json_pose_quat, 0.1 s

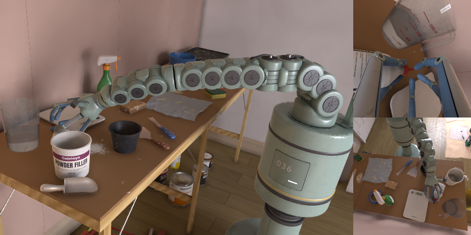R 595 -699 49, 40 -71 -58, -81 -57 13, 34, tips 0 -33 191, 18 -6 187, 11 15 187, -11 15 187, -28 -9 190. Camera 1163 252 604, -73 -54 -42, -63 77 11
{"arm": {"position": [0.595, -0.699, 0.049], "rotation": [0.262, 0.801, -0.384, 0.378], "gripper": 0.034, "thumb": [0.000, -0.033, 0.191], "index": [0.018, -0.006, 0.187], "middle": [0.011, 0.015, 0.187], "ring": [-0.011, 0.015, 0.187], "little": [-0.028, -0.009, 0.190]}}

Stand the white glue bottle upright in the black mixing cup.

{"arm": {"position": [0.585, -0.696, 0.062], "rotation": [0.261, 0.801, -0.385, 0.376], "gripper": 0.036, "thumb": [0.000, -0.025, 0.190], "index": [0.023, -0.008, 0.190], "middle": [0.013, 0.019, 0.189], "ring": [-0.013, 0.019, 0.189], "little": [-0.022, -0.007, 0.189]}}
